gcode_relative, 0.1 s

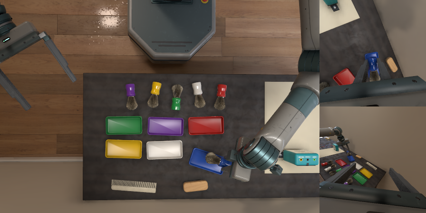R 542 -404 316, 80 49 -34, 54 -84 5, 128. L 790 142 90, 32 -6 -94, 89 -31 32, 32. Camera 584 -141 986, 0 4 -100, 0 100 4

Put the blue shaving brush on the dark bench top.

T2 G91 G1 X-2.0 Y5.0 Z0.1 A0.0 B0.0 C0.0 S0.0
